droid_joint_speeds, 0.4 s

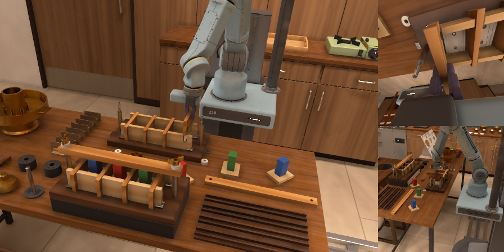R joints -9 26 -28 132 18 31 -48, 416 -91 136, 0 -1 -100, 0 -100 1, 11. Torso joints 589. Base. Camera 1417 124 704, -84 -19 -51, -24 97 5

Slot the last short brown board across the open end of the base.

[0.09, 0.08, 0.10, 0.03, 0.13, -0.13, -0.05, 1.00, 0.000, 0.000, 0.000, 0.000]
